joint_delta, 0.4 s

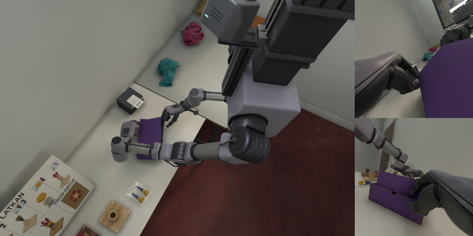R joints -31 -2 114 79 -39 -60, 331 -73 75, 37 63 -69, 79 18 59, 10, tips 15 29 124, 22 66 126, 5 43 73, -11 40 66, -27 37 60. L joints 29 -9 52 66 -88 -85, 484 -43 72, -19 -59 -79, -10 81 -58, 0, tips 15 -36 124, 21 -58 126, 5 -43 74, -11 -40 66, -27 -37 59. Torso joints 556. Base. Camera 281 532 1243, -1 -49 -87, -99 -11 7

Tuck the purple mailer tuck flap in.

R500499501499500501499t500500500i500497500m500502502r500500500l500500499 L501500500500500500499t500500500i499507498m500500500r500500500l500500500 B500500500
